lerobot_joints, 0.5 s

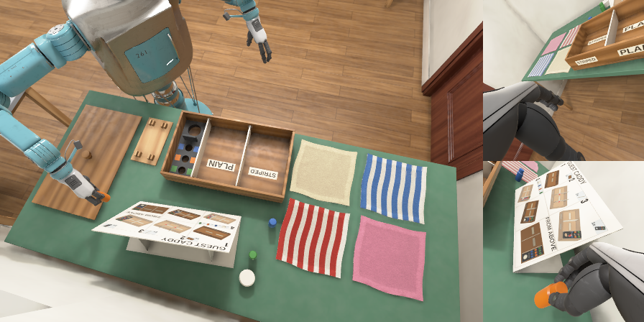R joints 114 87 -114 105 75 -47 22, 489 -469 160, 1 -1 -100, 100 2 1, 15, tips 16 31 124, 22 61 125, 4 62 125. L joints -3 51 29 144 55 -96 27, 364 363 180, 0 0 -100, -100 0 0, 96, tips 15 12 123, 21 -106 124, 4 -106 125. Torso joints 293. Base. Camera 1021 -186 1063, -32 20 -93, 61 79 -4
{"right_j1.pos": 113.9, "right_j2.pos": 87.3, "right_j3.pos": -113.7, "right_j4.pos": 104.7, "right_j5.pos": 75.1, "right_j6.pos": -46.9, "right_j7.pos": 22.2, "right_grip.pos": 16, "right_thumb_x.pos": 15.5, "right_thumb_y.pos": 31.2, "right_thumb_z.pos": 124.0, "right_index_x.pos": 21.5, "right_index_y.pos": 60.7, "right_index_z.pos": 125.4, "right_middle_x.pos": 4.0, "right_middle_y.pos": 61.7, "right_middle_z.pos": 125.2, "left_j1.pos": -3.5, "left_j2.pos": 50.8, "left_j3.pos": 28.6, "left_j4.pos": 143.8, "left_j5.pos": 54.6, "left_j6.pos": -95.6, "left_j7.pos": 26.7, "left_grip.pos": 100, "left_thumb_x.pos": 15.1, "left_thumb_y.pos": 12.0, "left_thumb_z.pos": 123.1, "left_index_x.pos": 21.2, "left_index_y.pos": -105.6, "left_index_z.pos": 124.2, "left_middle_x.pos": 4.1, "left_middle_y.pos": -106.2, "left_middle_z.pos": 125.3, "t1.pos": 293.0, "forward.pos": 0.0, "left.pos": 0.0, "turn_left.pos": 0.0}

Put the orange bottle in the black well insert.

{"right_j1.pos": 114.6, "right_j2.pos": 88.8, "right_j3.pos": -109.4, "right_j4.pos": 119.0, "right_j5.pos": 72.4, "right_j6.pos": -53.5, "right_j7.pos": 28.2, "right_grip.pos": 0, "right_thumb_x.pos": 18.6, "right_thumb_y.pos": 59.2, "right_thumb_z.pos": 113.0, "right_index_x.pos": 20.0, "right_index_y.pos": 41.7, "right_index_z.pos": 117.4, "right_middle_x.pos": 4.9, "right_middle_y.pos": 50.7, "right_middle_z.pos": 120.3, "left_j1.pos": -3.4, "left_j2.pos": 50.9, "left_j3.pos": 28.5, "left_j4.pos": 143.8, "left_j5.pos": 54.6, "left_j6.pos": -95.6, "left_j7.pos": 26.8, "left_grip.pos": 100, "left_thumb_x.pos": 15.1, "left_thumb_y.pos": 12.0, "left_thumb_z.pos": 123.1, "left_index_x.pos": 21.2, "left_index_y.pos": -105.7, "left_index_z.pos": 124.2, "left_middle_x.pos": 4.0, "left_middle_y.pos": -106.2, "left_middle_z.pos": 125.3, "t1.pos": 293.0, "forward.pos": 0.0, "left.pos": 0.0, "turn_left.pos": 0.0}
